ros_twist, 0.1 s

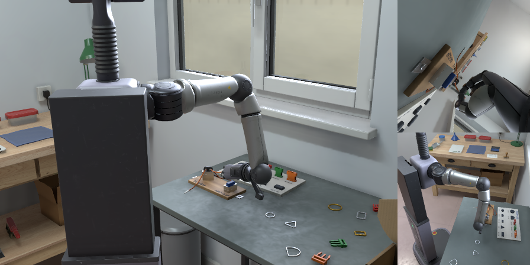R 323 -380 78, 95 -9 -30, 9 100 0, 0, tips 14 32 91, 16 44 93, 6 38 52, -8 37 46. Base. Camera -1234 -214 742, 95 -3 -31, -4 -100 -2

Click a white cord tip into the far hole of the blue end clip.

twist: {linear: {x: 0.000, y: 0.000, z: 0.000}, angular: {x: 0.00, y: 0.00, z: 0.00}}
gripper: {position: 0.000}
thumb: {thumb_x: 0.000, thumb_y: 0.000, thumb_z: 0.000}
index: {index_x: 0.000, index_y: 0.000, index_z: 0.000}
middle: {middle_x: 0.000, middle_y: 0.000, middle_z: 0.000}
ring: {ring_x: 0.000, ring_y: 0.000, ring_z: 0.000}
cmd_vel: {linear: {x: 0.000, y: 0.000}, angular: {z: 0.00}}
